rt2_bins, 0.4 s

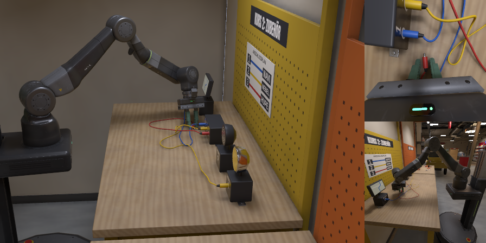R 703 64 16, 3 -34 -94, -100 -8 0, 22. Base. Camera 252 -1690 744, 21 91 -37, 98 -22 1

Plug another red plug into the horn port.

0 125 128 134 128 128 128 255 128 128 128
